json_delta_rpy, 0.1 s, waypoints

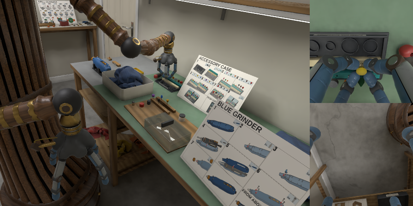R 503 -303 57, 0 0 -100, 0 100 0, 195, tips 0 -110 179, 109 0 179, 0 109 179, -109 0 179. L 530 696 56, 4 6 -100, -99 -16 -5, 19, tips 0 20 178, 19 1 177, -1 -19 178, -20 1 177. Base. Camera 903 -734 663, -26 83 -50, 94 34 7

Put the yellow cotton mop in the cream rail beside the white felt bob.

{"right": {"position": {"x": 0.0, "y": -0.2, "z": -0.1}, "rotation": {"roll": 0.0, "pitch": -0.1, "yaw": 0.0}}, "left": {"grip": 0.11, "thumb": {"thumb_x": 0.0, "thumb_y": -0.2, "thumb_z": -0.2}, "index": {"index_x": 0.1, "index_y": 0.0, "index_z": -0.2}, "middle": {"middle_x": 0.1, "middle_y": -1.2, "middle_z": 0.0}, "ring": {"ring_x": -1.1, "ring_y": 0.0, "ring_z": 0.6}}, "base": {"forward": -0.2, "left": 0.2, "turn_left": -0.1}}
